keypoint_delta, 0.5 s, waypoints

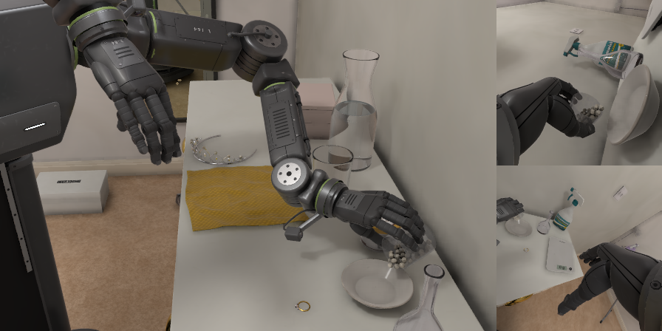R -121 272 550, 0 100 0, 71 0 -70, 81, tips 13 -10 103, 18 89 104, 3 90 105, -11 90 102, -24 88 86. L 236 494 625, 78 56 -26, -27 69 68, 49, tips 13 -9 105, 18 -70 105, 3 -70 105, -11 -68 102, -23 -66 92. Camera 568, 0 49 87, 100 0 0

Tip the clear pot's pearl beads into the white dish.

R500500500500500500500500500 L471503503513480495501502513t500483498i500509499m500505499r500502500l500499500
